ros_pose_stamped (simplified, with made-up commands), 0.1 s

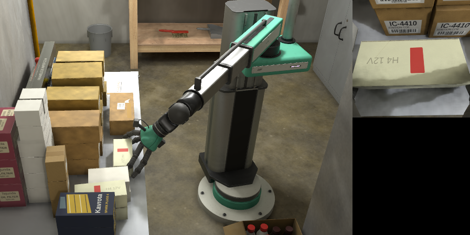R 636 -782 977, -11 -69 -71, -99 16 0, 126, tips 18 -92 134, 18 92 135, -18 92 135, -18 -92 135. Camera 1831 -974 1962, -79 24 -56, 26 96 4
pose: {position: {x: 0.6359, y: -0.7816, z: 0.9771}, orientation: {x: 0.601, y: -0.704, z: 0.245, w: 0.288}}
gripper: {position: 0.1261}
thumb: {thumb_x: 0.0184, thumb_y: -0.0920, thumb_z: 0.1345}
index: {index_x: 0.0184, index_y: 0.0918, index_z: 0.1348}
middle: {middle_x: -0.0184, middle_y: 0.0917, middle_z: 0.1348}
ring: {ring_x: -0.0184, ring_y: -0.0917, ring_z: 0.1348}

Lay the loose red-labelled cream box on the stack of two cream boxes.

pose: {position: {x: 0.6352, y: -0.7848, z: 0.9774}, orientation: {x: 0.601, y: -0.704, z: 0.246, w: 0.289}}
thumb: {thumb_x: 0.0184, thumb_y: -0.0922, thumb_z: 0.1343}
index: {index_x: 0.0184, index_y: 0.0921, index_z: 0.1346}
middle: {middle_x: -0.0184, middle_y: 0.0921, middle_z: 0.1346}
ring: {ring_x: -0.0184, ring_y: -0.0920, ring_z: 0.1346}
